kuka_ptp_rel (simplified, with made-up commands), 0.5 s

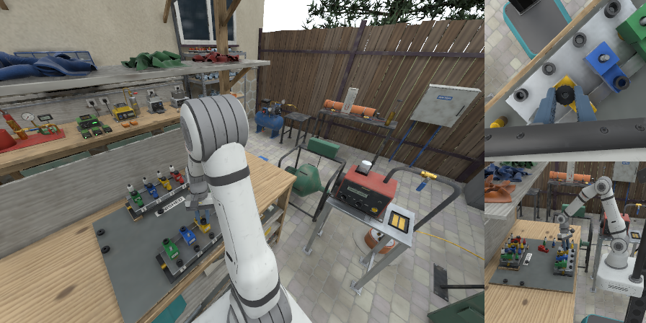R joints 6 20 124 7 49 -163, 427 -19 121, -21 11 -97, 47 88 0, 25. Torso joints 540. Base. Camera -7 98 728, 65 -49 -58, -60 -80 0

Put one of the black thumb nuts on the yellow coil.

PTP_REL {A1 0.05, A2 -0.23, A3 0.05, A4 -0.11, A5 0.26, A6 0.09}
GRIP(37.1)
